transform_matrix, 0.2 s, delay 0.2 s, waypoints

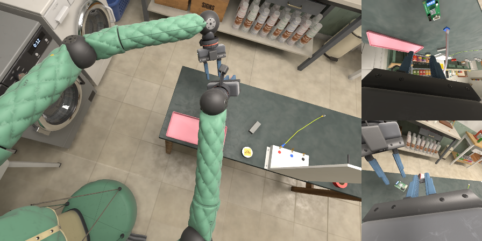R 991 234 216, 79 39 -48, 61 -59 53, 16. L 974 305 149, -8 -69 -72, 93 -32 20, 42. Camera 594 30 821, 21 22 -95, 87 -48 8
right matrix: 0.072 0.612 0.788 0.991 0.710 -0.586 0.390 0.234 0.700 0.532 -0.477 0.216; gripper: 0.016
left matrix: 0.370 0.925 -0.081 0.974 0.653 -0.322 -0.686 0.305 -0.661 0.201 -0.723 0.149; gripper: 0.042

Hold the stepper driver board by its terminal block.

right matrix: 0.282 0.511 0.812 1.022 0.523 -0.791 0.317 0.239 0.804 0.336 -0.490 0.221; gripper: 0.000
left matrix: 0.099 0.994 0.037 0.990 0.739 -0.049 -0.672 0.324 -0.667 0.094 -0.739 0.134
